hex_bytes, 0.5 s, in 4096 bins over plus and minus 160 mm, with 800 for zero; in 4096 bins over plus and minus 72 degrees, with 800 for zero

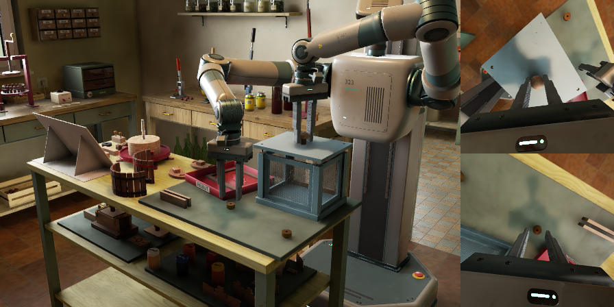R -5 550 1298, 1 100 0, -92 0 40, 44. L 217 385 1340, 0 100 0, -93 0 -38, 32. Base. Camera 611, 0 31 95, 100 1 0

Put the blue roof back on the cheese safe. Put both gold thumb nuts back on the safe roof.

800800800800800800A8E7F88008C6800800800E1E800800800
